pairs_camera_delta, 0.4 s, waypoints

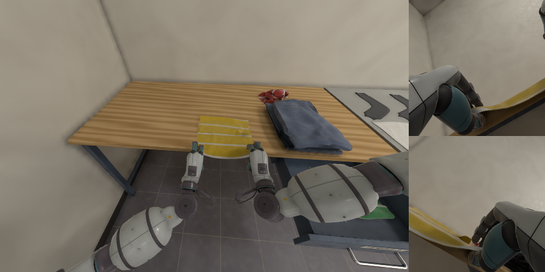R 218 77 649, 7 -23 97, 5 -97 -23, 17, tips 22 39 153, 29 77 154, 6 75 154. L -25 66 661, 8 -42 90, -2 91 42, 9, tips 22 -41 153, 30 -69 155, 6 -72 154. Base. Head 5 45. Camera 1328, 0 -71 -71

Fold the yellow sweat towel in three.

R: position x=+0 y=+2 z=-1 rotation rx=-0.5 ry=+0.0 rz=+0.0 grip=-12 thumb thumb_x=+0 thumb_y=+6 thumb_z=+0 index index_x=+0 index_y=-6 index_z=+0 middle middle_x=+0 middle_y=-6 middle_z=+0 | L: position x=+0 y=+1 z=-1 grip=-9 thumb thumb_x=+0 thumb_y=-8 thumb_z=+0 index index_x=+0 index_y=+8 index_z=+0 middle middle_x=+0 middle_y=+8 middle_z=+0 | base forward=+0 left=+0 turn_left=+0.0
